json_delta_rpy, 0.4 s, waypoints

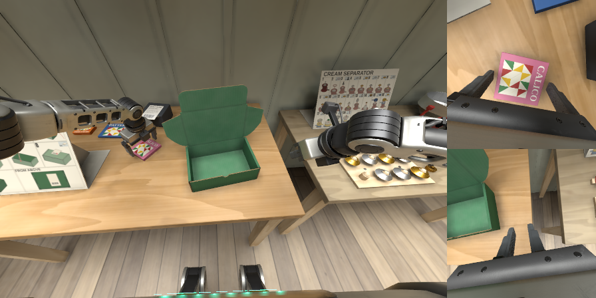R 401 -241 161, 49 7 -87, 19 -98 3, 26. L 577 337 31, 14 22 -97, 84 -55 0, 110. Base. Head -2 48. Camera 118 -2 510, 66 -2 -75, -3 -100 0

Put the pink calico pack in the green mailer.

{"right": {"position": {"x": 0.1, "y": 0.0, "z": -0.2}}, "left": {"position": {"x": 0.2, "y": 0.0, "z": -15.8}, "rotation": {"roll": 0.0, "pitch": -0.1, "yaw": -0.1}}, "head": {"pan": -0.1, "tilt": 0.0}}
